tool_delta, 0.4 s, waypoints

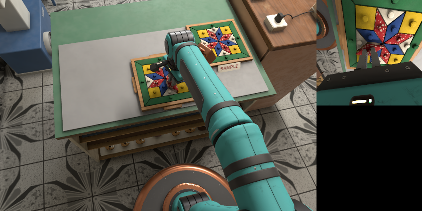R 95 751 454, 0 100 0, -53 0 85, 12. Base. Camera 815, 4 91 41, 100 -5 0

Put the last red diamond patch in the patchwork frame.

R500500523500500500488 B500500500
